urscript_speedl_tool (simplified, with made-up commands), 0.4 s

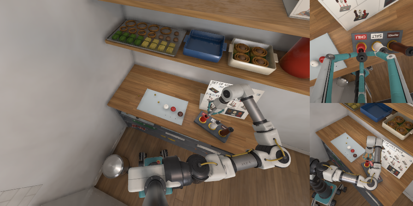R 433 819 362, 0 100 0, 28 0 -96, 32, tips 0 -21 199, 21 12 199, -18 12 199. Base. Camera 1011, -1 87 49, 100 1 0

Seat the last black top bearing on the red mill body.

speedl(in_tool([0.000, 0.000, 0.012, 0.00, 0.00, 0.00]), a=5)
rq_move(230)
set_thumb([0.000, 0.000, 0.000])
set_index([0.000, 0.000, 0.000])
set_middle([0.000, 0.000, 0.000])
set_base([0.000, 0.000, 0.000])
